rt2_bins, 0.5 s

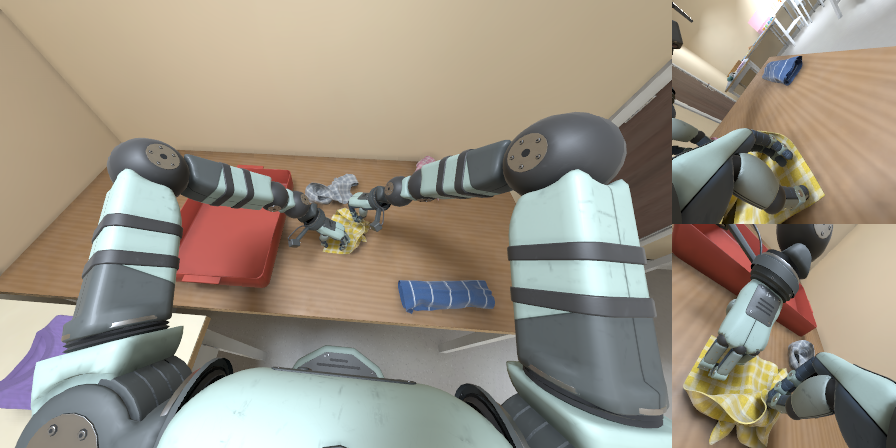R 541 -21 79, 0 0 -100, 56 83 0, 0, tips 13 33 105, 18 38 104, 7 41 107, -8 36 47. L 470 44 23, 0 0 -100, -2 100 0, 35, tips 13 -16 104, 20 -63 105, 6 -63 105, -8 -34 55. Base. Head 5 55. Camera 127 7 638, 57 5 -82, 9 -100 0

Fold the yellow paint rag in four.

0 128 128 128 128 128 128 255 128 128 128 128 128 128 128 128 128 128 128 128 129 128 126 128 128 128 144 128 128 128 128 128 128 128 128 128 128 128 128 128 128 128 128 128
